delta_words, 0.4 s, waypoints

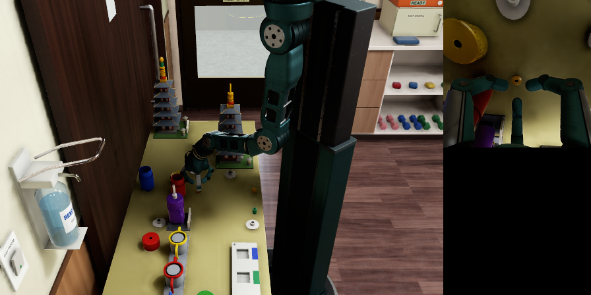R -104 1053 1250, 0 100 0, 92 0 -39, 33, tips 0 -25 137, 21 12 137, -21 12 137. Base. Camera 1808, -1 57 82, 100 1 0

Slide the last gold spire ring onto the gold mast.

R left 1 down 31 tipleft 1 close 11t500506500i496497500m505497500 B500500500
